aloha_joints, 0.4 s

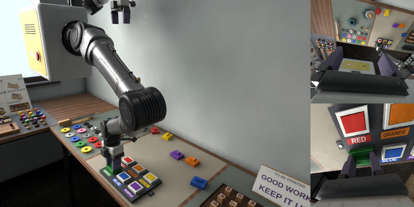R joints -14 68 -68 131 8 -63 78, 70 -304 43, 0 0 -100, 1 -100 0, 38. L joints 120 18 -78 109 124 -99 97, 340 0 638, 0 0 -100, 0 -100 0, 94. Torso joints 438. Base. Camera -303 -949 583, 65 68 -34, 73 -69 2
[2.094, 0.312, -1.367, 1.906, 2.169, -1.722, 1.694, 1.00, -0.249, 1.194, -1.180, 2.292, 0.132, -1.092, 1.362, 0.40, 0.438, 0.000, 0.000, 0.000]

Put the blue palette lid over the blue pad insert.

[2.094, 0.311, -1.367, 1.905, 2.168, -1.722, 1.694, 1.00, -0.235, 1.278, -1.159, 2.349, 0.183, -1.074, 1.346, 0.51, 0.438, 0.000, 0.000, 0.000]
